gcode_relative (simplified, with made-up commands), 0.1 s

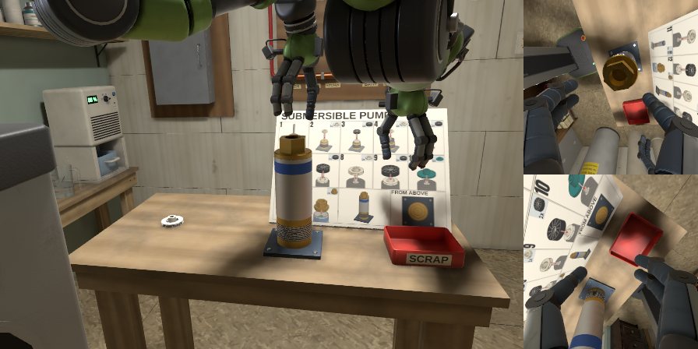R 584 -386 989, 0 0 -100, -85 -53 0, 67, tips 0 -43 145, 12 41 147, -12 41 147. L 534 -173 1096, -19 9 -98, 88 -42 -21, 91, tips 0 55 145, 12 -53 146, -12 -53 146. Base. Camera -164 -212 1177, 94 16 -29, 15 -99 -4

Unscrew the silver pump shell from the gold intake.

T1 G91 G1 X0.2 Y0.4 Z0.0 A-0.1 B0.0 C0.0 S67.5
T2 G91 G1 X0.2 Y0.4 Z0.0 A0.0 B0.0 C0.0 S91.4
M100 (base) 4.3 7.5 -0.4
